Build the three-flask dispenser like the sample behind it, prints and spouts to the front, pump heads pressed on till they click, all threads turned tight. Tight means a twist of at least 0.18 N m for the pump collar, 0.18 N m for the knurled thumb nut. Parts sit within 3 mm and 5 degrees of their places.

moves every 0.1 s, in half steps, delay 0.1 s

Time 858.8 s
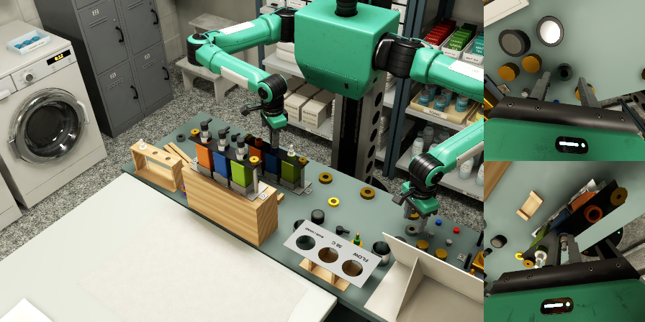C541 R507758566500600500463500593013e447703638 L608783497500600500464500593052e686709546

hold
hold
R500500503500500500513
hold
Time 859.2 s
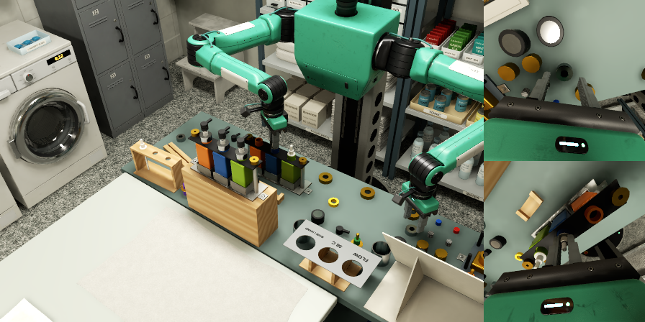C541 R507758566500600500463500593013e447703638 L608783497500600500464500593052e686709546

hold
hold
R501496504
R501486504
R500470503
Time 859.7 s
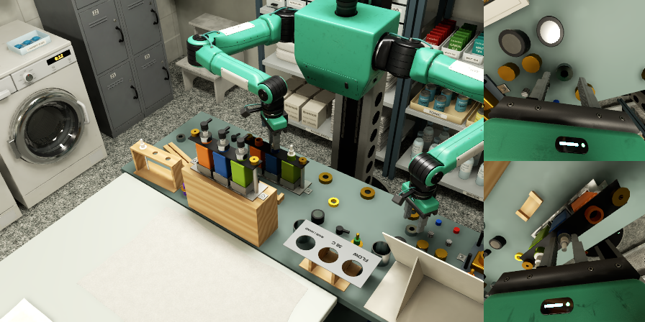C541 R507759566500600500463500593026e447703638 L608783497500600500464500593052e686709546

R492442503
R479426505498500501508
R439436511
R398462515
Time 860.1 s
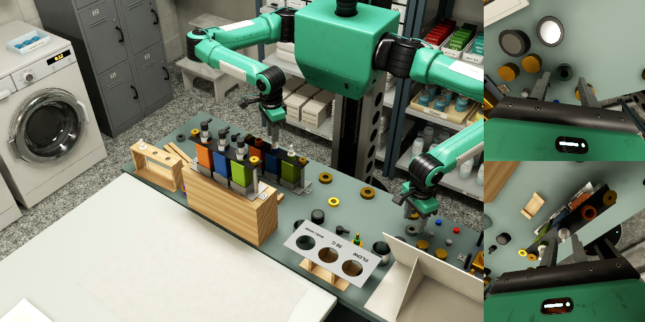C541 R504746567499600499463500593034e445697641 L608783497499600500464500593052e686709546

R373486518
R372498519
R373504518
R376504518
